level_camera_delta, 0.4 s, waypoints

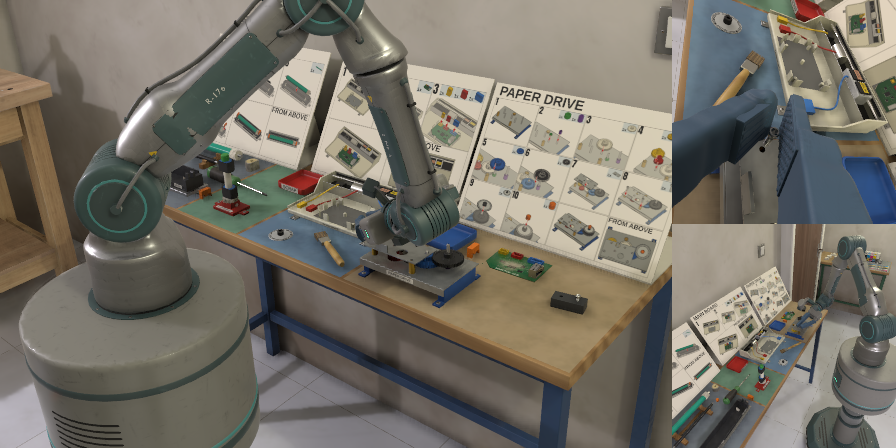R 29 640 1253, -33 45 83, 86 -21 46, 8. Base. Camera 741, -3 46 89, 100 6 0

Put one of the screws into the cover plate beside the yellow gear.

R499502500500500500499 B500500500
